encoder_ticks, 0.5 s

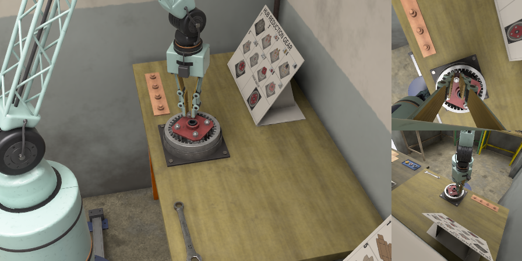R joints 66 25 127 0 28 -39, 260 -528 898, 0 0 -100, -46 -89 0, 17. Torso joints 29. Camera -1043 -289 1938, 74 -15 -65, -21 -98 -1
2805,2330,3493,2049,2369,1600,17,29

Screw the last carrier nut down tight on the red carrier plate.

2808,2330,3492,2046,2369,2132,12,29
